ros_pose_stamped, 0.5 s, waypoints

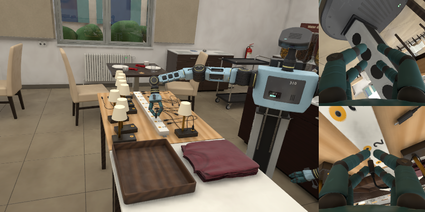R 300 -712 881, 38 31 -87, -28 94 21, 4, tips 19 -10 131, 19 10 131, -19 11 132, -19 -12 132. L -26 223 477, -10 -77 -63, 66 -53 53, 17, tips 19 17 131, 19 -17 131, -19 -16 131, -19 17 131. Base. Camera 1579 -200 1465, -87 -34 -36, -38 92 7
right_pose: {position: {x: 0.2999, y: -0.7117, z: 0.8811}, orientation: {x: -0.116, y: 0.960, z: 0.133, w: 0.215}}
right_gripper: {position: 0.0036}
right_thumb: {thumb_x: 0.0186, thumb_y: -0.0097, thumb_z: 0.1310}
right_index: {index_x: 0.0186, index_y: 0.0101, index_z: 0.1312}
right_middle: {middle_x: -0.0186, middle_y: 0.0115, middle_z: 0.1315}
right_ring: {ring_x: -0.0186, ring_y: -0.0117, ring_z: 0.1317}
left_pose: {position: {x: -0.0262, y: 0.2229, z: 0.4771}, orientation: {x: 0.852, y: 0.303, z: -0.194, w: 0.381}}
left_gripper: {position: 0.0172}
left_thumb: {thumb_x: 0.0186, thumb_y: 0.0168, thumb_z: 0.1312}
left_index: {index_x: 0.0186, index_y: -0.0166, index_z: 0.1311}
left_middle: {middle_x: -0.0186, middle_y: -0.0164, middle_z: 0.1310}
left_ring: {ring_x: -0.0186, ring_y: 0.0167, ring_z: 0.1311}
base: {forward: 0.0000, left: 0.0000, turn_left: 0.000}

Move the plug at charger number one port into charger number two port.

right_pose: {position: {x: 0.2924, y: -0.7139, z: 0.8587}, orientation: {x: -0.120, y: 0.961, z: 0.117, w: 0.218}}
right_thumb: {thumb_x: 0.0186, thumb_y: -0.0098, thumb_z: 0.1310}
right_index: {index_x: 0.0186, index_y: 0.0102, index_z: 0.1311}
right_middle: {middle_x: -0.0186, middle_y: -0.0145, middle_z: 0.1175}
right_ring: {ring_x: -0.0186, ring_y: 0.0163, ring_z: 0.1166}
left_pose: {position: {x: -0.0263, y: 0.2228, z: 0.4771}, orientation: {x: 0.852, y: 0.303, z: -0.194, w: 0.382}}
left_gripper: {position: 0.0176}
left_thumb: {thumb_x: 0.0186, thumb_y: 0.0164, thumb_z: 0.1307}
left_index: {index_x: 0.0186, index_y: -0.0172, index_z: 0.1306}
left_middle: {middle_x: -0.0186, middle_y: -0.0168, middle_z: 0.1311}
left_ring: {ring_x: -0.0186, ring_y: 0.0165, ring_z: 0.1311}
base: {forward: -0.0001, left: 0.0001, turn_left: 0.000}
